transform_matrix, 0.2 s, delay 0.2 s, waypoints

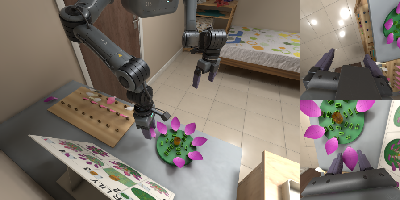R 562 -346 902, 7 13 -99, 65 -75 -5, 45. L 500 -4 990, 0 0 -100, 0 -100 0, 94. Base. Camera 890 -528 1421, -65 36 -67, 50 86 -2
right matrix: 0.752 0.655 0.071 0.562 0.645 -0.754 0.126 -0.346 0.136 -0.049 -0.989 0.902; gripper: 0.045
left matrix: 1.000 0.000 0.001 0.500 0.000 -1.000 0.001 -0.004 0.001 -0.001 -1.000 0.990; gripper: 0.094
base: 0.000 0.000 0.000

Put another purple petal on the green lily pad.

right matrix: 0.545 0.834 0.081 0.587 0.826 -0.551 0.119 -0.330 0.144 0.002 -0.990 0.886; gripper: 0.044
left matrix: 1.000 -0.001 0.000 0.500 -0.001 -1.000 0.000 -0.004 0.000 0.000 -1.000 0.990
